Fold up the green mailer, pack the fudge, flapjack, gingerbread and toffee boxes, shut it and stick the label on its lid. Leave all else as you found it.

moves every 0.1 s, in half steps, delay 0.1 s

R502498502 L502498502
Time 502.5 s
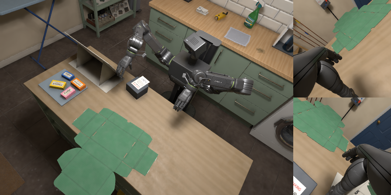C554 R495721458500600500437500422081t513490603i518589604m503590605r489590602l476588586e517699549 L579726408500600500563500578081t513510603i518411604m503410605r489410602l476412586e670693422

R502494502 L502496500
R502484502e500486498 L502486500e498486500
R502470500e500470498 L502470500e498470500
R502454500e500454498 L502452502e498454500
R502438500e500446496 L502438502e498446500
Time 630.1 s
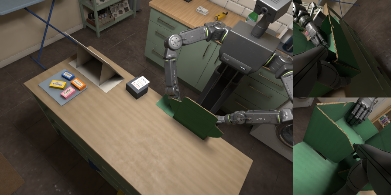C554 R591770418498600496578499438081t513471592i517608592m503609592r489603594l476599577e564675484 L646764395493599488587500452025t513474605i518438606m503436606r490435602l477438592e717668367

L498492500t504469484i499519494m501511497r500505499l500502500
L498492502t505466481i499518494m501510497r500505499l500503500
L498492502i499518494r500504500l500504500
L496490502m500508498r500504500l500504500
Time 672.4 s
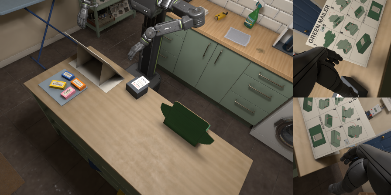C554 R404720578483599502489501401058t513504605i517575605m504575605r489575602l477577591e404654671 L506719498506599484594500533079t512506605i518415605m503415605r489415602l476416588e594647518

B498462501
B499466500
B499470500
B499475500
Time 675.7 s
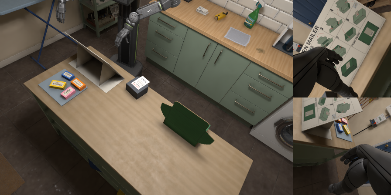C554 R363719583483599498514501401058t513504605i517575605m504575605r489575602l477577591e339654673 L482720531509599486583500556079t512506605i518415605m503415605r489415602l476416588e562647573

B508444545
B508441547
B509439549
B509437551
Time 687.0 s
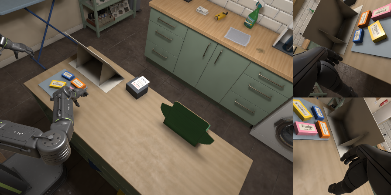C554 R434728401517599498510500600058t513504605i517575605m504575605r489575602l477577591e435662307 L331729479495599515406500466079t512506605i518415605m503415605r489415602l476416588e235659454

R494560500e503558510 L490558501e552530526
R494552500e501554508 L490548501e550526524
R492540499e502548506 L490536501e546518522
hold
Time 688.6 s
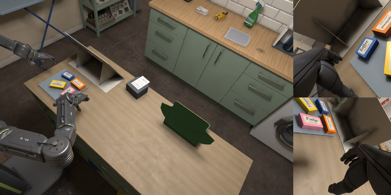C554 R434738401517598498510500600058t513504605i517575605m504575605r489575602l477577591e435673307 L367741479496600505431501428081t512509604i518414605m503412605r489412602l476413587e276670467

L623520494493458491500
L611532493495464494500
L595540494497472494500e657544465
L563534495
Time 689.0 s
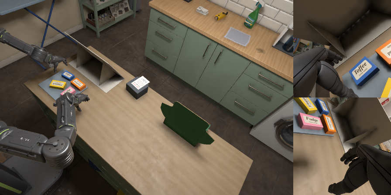C554 R434738401517598498510500600058t513504605i517575605m504575605r489575602l477577591e435673307 L387745478499600500447499415081t512509604i518414605m503412605r489412602l476413587e297674465

L530520496
hold
L496504500502498498500
hold
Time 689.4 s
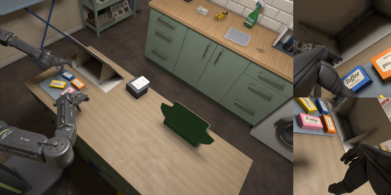C554 R434738401517599498510500600058t513504605i517575605m504575605r489575602l477577591e435673307 L391748477500600500450500413081t512509604i518414605m503412605r489412602l476413587e302676464

hold
hold
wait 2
R488504499 L492502501
hold
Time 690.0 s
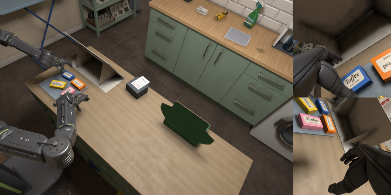C554 R434738401517599498510500600058t513504605i517575605m504575605r489575602l477577591e435673307 L391748477500600500451500413081t512509604i518414605m503412605r489412602l476413587e303676464

hold
hold
L494528502500498500500t500497501i500499500m500501500r500501500l500501500
L494552503500496500500t500492501i500503500m500504500r500504500l500504502
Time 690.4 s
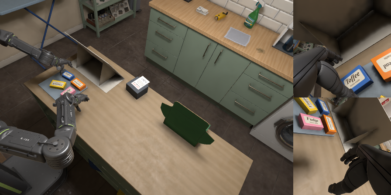C554 R433738401517599498510500600058t513504605i517575605m504575605r489575602l477577591e435673307 L391748478500600500451500413081t512509604i518414605m503412605r489412602l477414587e303676464

L494572503r500504500l500501501
R492504501 L494574502i500504500m500505500r500504500l500499500
L494562500t500496500i500504500m500505500r500504500
L494544498t500496500i500505500m500505500r500504500l500504502
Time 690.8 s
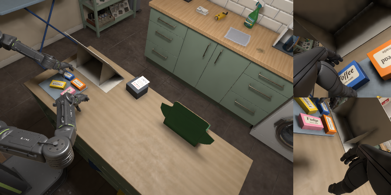C554 R433738401517599498510500600058t513504605i517575605m504575605r489575602l477577591e435673307 L391759478500600500452500412070t512501605i518419605m503418605r489417602l477415587e305683464

L494526500t500496500i500504500m500505500r500504500l500504502
Lt500496500i500504500m500505500r500504500
Lt500496500i500504500m500505500r500505500l500503501
Lt500496500i500504500m500505500r500505500
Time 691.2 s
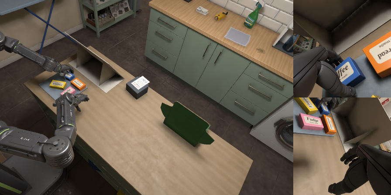C554 R433738401517599498510500600058t513504605i517575605m504575605r489575602l477577591e435673307 L391762478500600500452500412059t512496605i518424605m503424605r489422602l477419589e305685463

Lt500496500i500504500m500505500r500505500
Lt500496500i500504500m500505500r500505500l500505502
Lt500496500i500504500m500505500r500505500l500510502
Li500504500m500505500r500505500l500510502
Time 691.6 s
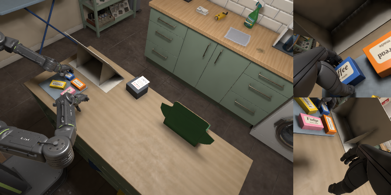C554 R433738401517599498510500600058t513504605i517575605m504575605r489575602l477577591e435673307 L391763478500600500452500412050t512492605i518429605m503430605r489428602l477425591e305685463

Lt500501500i500505500m500505500r500505500
Li500505500m500500499r500505500l500505500
Li500505500m500499500r500505500l500504500e548498480
Lt500497500i500501500m500501500r500506500l500505500e562476475
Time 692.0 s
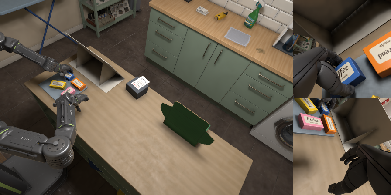C554 R433738402517599498510500600058t513504605i517575605m504575605r489575602l477577591e435673307 L391763478500600500452500412049t512494605i517434606m503432605r489434602l477433592e305685463

L494500498t501489500i500503500m500504500r500501500e575458466
L492500497t501481498i500506499m500506499r500501500e579450460
Lt501479498i500508499m500505499r500502499l501500500e582452455
Lt500480497i500510498m500506499e580456450
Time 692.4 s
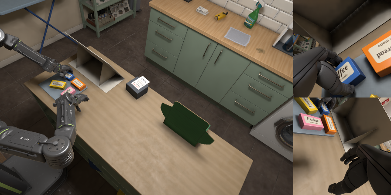C554 R433738401517599498510500600058t513504605i517575605m504575605r489575602l477577591e435673307 L391763478501600500452500412046t513492605i517434605m503434605r489434602l477435592e312674460

Ll500501500
L490500501502498502500
L490500501
hold
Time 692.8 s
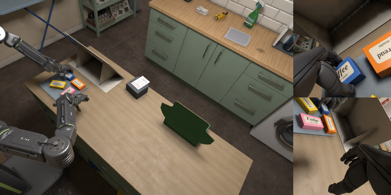C554 R433738401517599498510500600058t513504605i517575605m504575605r489575602l477577591e435673308 L391762478500600500453500412045t513492605i518434605m503434605r489434602l477435592e316668457

hold
hold
L492480499500500500500
L490458495500498500500e508508497
L482438478500490500500t498480497r501502500l501501500e496500502
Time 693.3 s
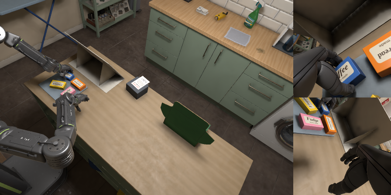C554 R433738401517599498510500600058t513504605i517575605m504575605r489575602l477577591e435673307 L391761478500600500453500412045t513492605i518434605m503434605r489434602l477435592e315667457

L472432456500480500500e492506505
L456446428500464500500e504512500
L445464407500452500500e525512490
L442484399500448500500e546512480
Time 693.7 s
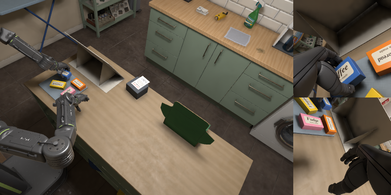C554 R433738401517599498510500600058t513504605i517575605m504575605r489575602l477577591e435673307 L387751471500600500464500407045t513492605i518434605m503434605r490434602l477435592e309665459

L448498405500452502500e561504469
L461504435500466502500e561506469
L475504464
hold
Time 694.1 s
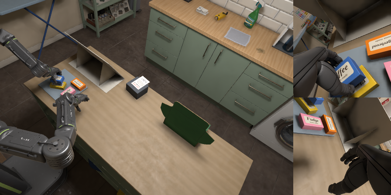C554 R433738401517599498510500600058t513504605i517575605m504575605r489575602l477577591e435673308 L380750457501600500487500401045t513492604i518434605m503434605r490434602l477435592e313663457

hold
hold
hold
L496516500
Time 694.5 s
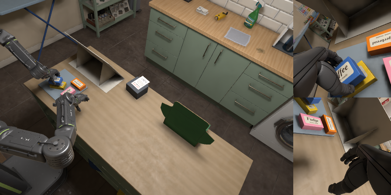C554 R433738402517599498510500600058t513504605i517575605m504575605r489575602l477577591e435673308 L379750456500600500489500401045t513492604i518434605m503434605r490434602l477435592e313662457

L496528500
L494534500i500509499l499500500
L494530500
hold
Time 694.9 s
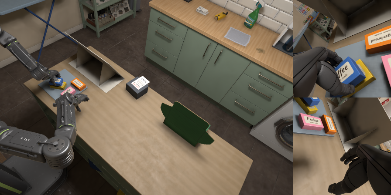C554 R433738401517599498510500600058t513504605i517575605m504575605r489575602l477577591e435673308 L379754456500600499489499401045t512492604i518434605m503434605r490434602l477434592e315665457

L494510500
hold
hold
hold
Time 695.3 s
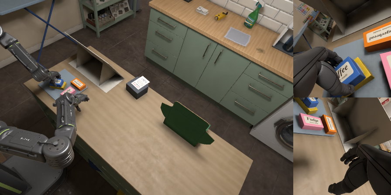C554 R433738401517599498510500600058t513504605i517575605m504575605r489575602l477577591e435673307 L379756456500600500489500401045t512492604i518434605m503434605r490434602l476434592e315666457

L494502502t499490499i500505499m500503499r500501500
Lt501500500i500501500m500501500r500501500
Lt500501500i500499500m500499500r500499500l500499500
Lt500501500i500498500m500498500r500498500l500498500
Lt500501500i500497500m500497500r500497500l500497500
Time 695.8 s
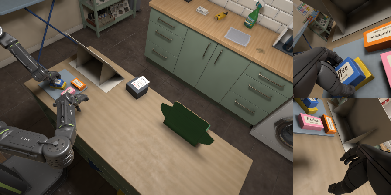C554 R433738401517599498510500600058t513504605i517575605m504575605r489575602l477577591e435673308 L379756456500600499489500401049t513494604i518433605m503433605r490433602l476433592e315666457

Lt500502500i500497500m500497500r500496500l500496500
Lt500507500i500491500m500491500r500490500l500489499
Lt500511500i500487500m500487500r500487500l500486497
Lt500508500r500489500
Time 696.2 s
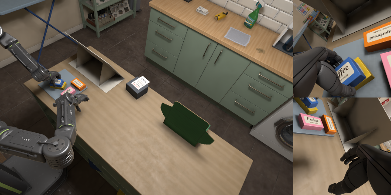C554 R433738401517599498510500600058t513504605i517575605m504575605r489575602l477577591e435673308 L379756456500600500489500401064t513500605i518424605m503424606r490423603l476422591e315666457

Lt500503500
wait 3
L496500500
L496506500
L494516500
L494526500
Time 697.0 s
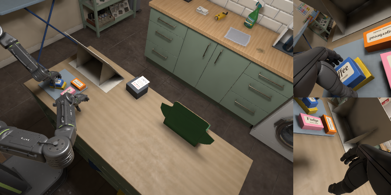C554 R433738401517599498510500600058t513504605i517575605m504575605r489575602l477577591e435673308 L380756456500600500489500401073t512504605i518418605m503418605r490418602l477418589e315667457

L494532500
L494530500
hold
hold
